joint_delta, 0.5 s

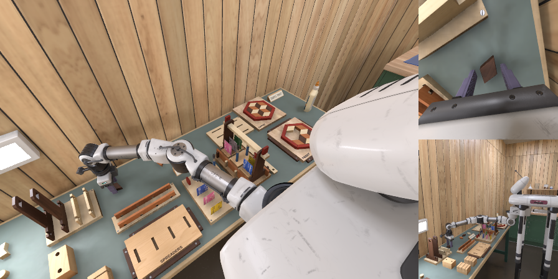R joints -8 90 -101 44 -82 82 -24, 844 337 25, 0 0 -100, 97 -26 0, 54. Torso joints 670. Base. Camera 185 235 809, 58 -38 -72, -57 -82 -4

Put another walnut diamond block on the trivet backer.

R499499500499500499500472 B500500500
